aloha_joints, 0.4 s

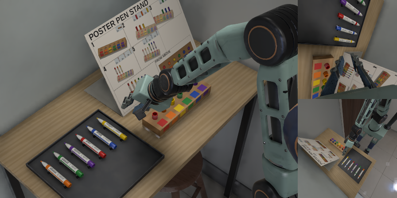R joints 25 17 16 128 13 -2 -143, 557 -79 115, 60 -4 -80, 71 49 51, 28. Torso joints 296. Camera -75 555 1067, 46 -52 -72, -75 -67 0
[0.434, 0.303, 0.278, 2.240, 0.231, -0.034, -2.496, 0.20, 0.296]

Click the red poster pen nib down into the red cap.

[-0.076, 0.374, -0.014, 2.295, 0.262, -0.280, -2.982, 0.20, 0.295]
